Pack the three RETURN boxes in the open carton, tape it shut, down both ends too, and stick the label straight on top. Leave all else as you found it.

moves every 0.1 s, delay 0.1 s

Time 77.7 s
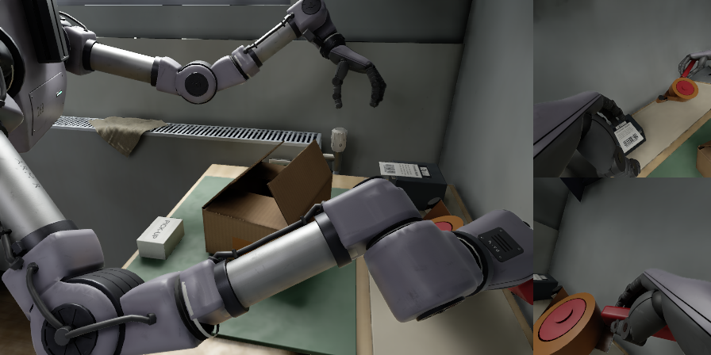C525 R571575350540575553580444519016t515529624i522560625m505560625r488560621l470557609e455573320 L551552463501594466409515539064t515493624i524414625m505413625r486413622l464413609e458542473

R495473506496497482500 L501499500
R495474506496497482500
R494474505496497483500 Ll500499499
R494474505496497483500
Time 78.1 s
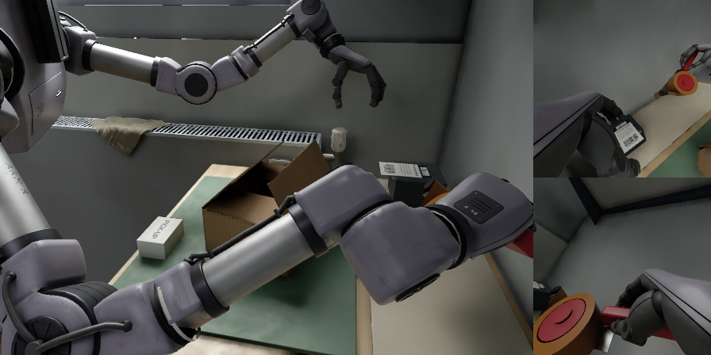C525 R569563353557566549562427528016t514529624i522560625m505560625r488561621l470558609e450574316 L551552463501594466409516539064t515493624i524414625m505413625r486413622l464413610e458543473

R495474506496496482500t507541480r500494498
R495477506497497484500 Ll500499499
R497484503498498490500
hold
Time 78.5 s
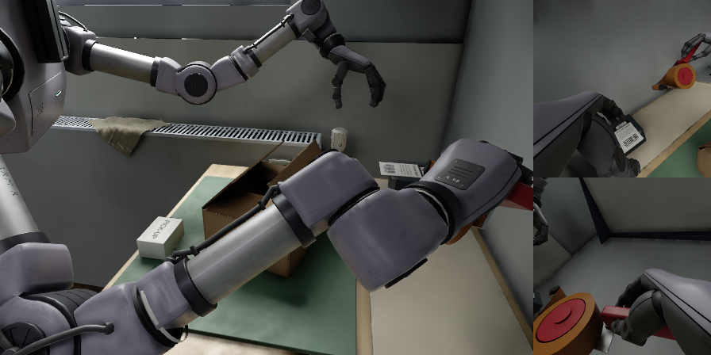C525 R567553355569554547541416536016t515530624i522560625m505560625r488560621l470558609e448572312 L551552463501594466409516539064t515493624i524414625m505413625r486413622l464416610e458543473

hold
R501500500502500500500
hold
R500499500 L500500500l499497499
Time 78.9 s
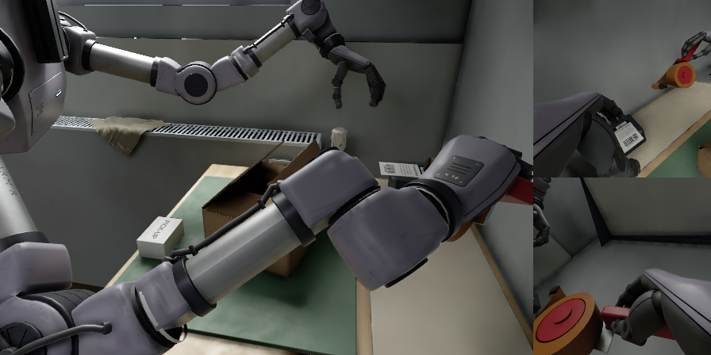C525 R567552355570554548540416536016t515530624i522560625m505560625r488560622l470558609e448571311 L551552463501594466409516539064t515493624i524414625m505413625r486413622l464417611e458543473

Ll499496499 B500501499
Ll499497499 B496505494
Ll499496499 B489513484
B482523472
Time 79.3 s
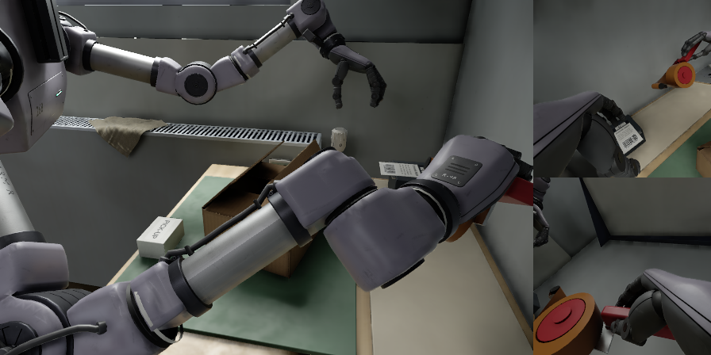C525 R565552354570553547540416536016t515530624i522560625m505560625r488560622l470558609e447571312 L551552462501594466410516540064t515493624i524414625m505413625r486413622l464415610e457543473

B475532461
Ll499497499 B470540452
B466545446
B463550440
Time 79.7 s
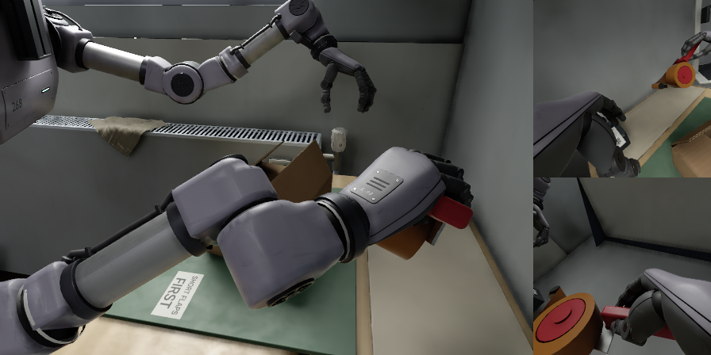C525 R542552343576554538545416530016t515530624i522560625m505560625r488560622l470558609e423571315 L541552452497594466416515551064t515493624i524414625m505413625r486413622l463412609e451543474

B463551439
B462551439
Rt508540480 B464549441
B466546445
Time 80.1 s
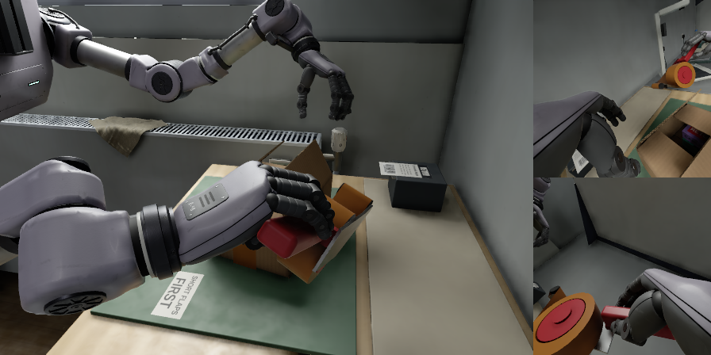C525 R505552332581553523549416521016t515530624i522560625m505560625r488560621l470558609e383571327 L524552440490594467427515566064t515493624i524414625m505413625r486413622l463412609e440543478

B470540452
B474534459
B480526468
B487516479
